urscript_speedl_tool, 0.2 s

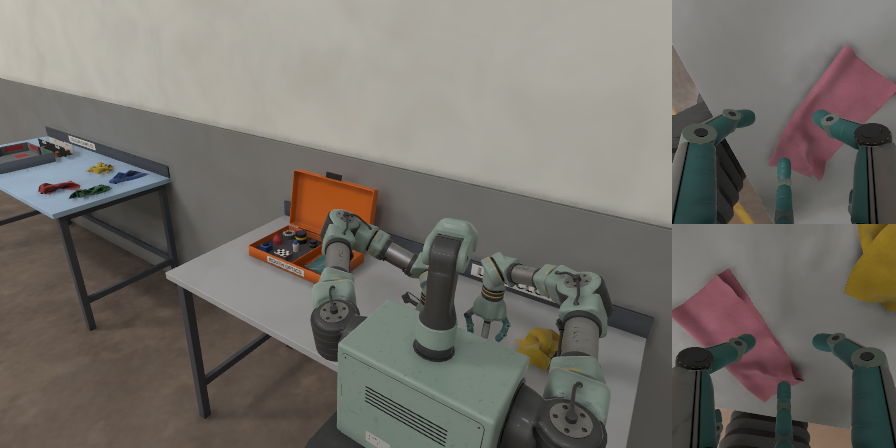R 440 870 1045, -1 100 0, 62 0 -79, 73, tips 0 -45 146, 39 22 147, -39 22 146. L 266 873 1018, 0 100 0, 35 0 94, 74, tips 0 45 147, 39 -23 147, -39 -22 146. Base. Camera 966, 0 43 90, 100 -1 0

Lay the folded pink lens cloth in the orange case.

speedl(in_tool([-0.034, -0.020, 0.111, 0.00, -0.01, -0.01]), a=5) # right
rq_move(123) # right
set_thumb([0.000, 0.000, 0.000]) # right
set_index([0.000, 0.000, 0.000]) # right
set_middle([0.000, 0.000, 0.000]) # right
speedl(in_tool([-0.022, 0.006, 0.107, -0.01, -0.01, -0.09]), a=5) # left
rq_move(122) # left
set_thumb([0.000, 0.000, 0.000]) # left
set_index([0.000, 0.000, 0.000]) # left
set_middle([0.000, 0.000, 0.000]) # left
set_base([0.000, 0.000, 0.00])
